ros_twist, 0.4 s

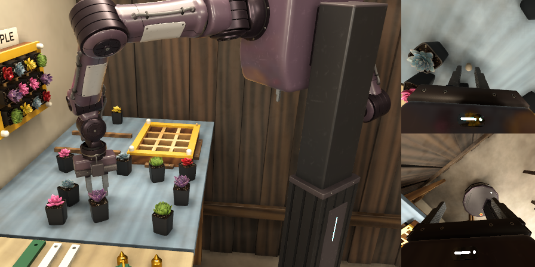R 276 -303 973, 0 0 -100, -93 -36 0, 110. L 283 498 832, 0 0 -100, -18 -98 0, 31. Base. Camera -611 787 1411, 74 -54 -40, -58 -81 2

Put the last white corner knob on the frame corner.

right_twist: {linear: {x: 0.000, y: 0.000, z: 0.000}, angular: {x: 0.00, y: 0.00, z: 0.00}}
right_gripper: {position: 0.110}
left_twist: {linear: {x: 0.000, y: -0.002, z: -0.037}, angular: {x: 0.00, y: 0.00, z: 0.00}}
left_gripper: {position: 0.031}
cmd_vel: {linear: {x: 0.000, y: 0.000}, angular: {z: 0.000}}
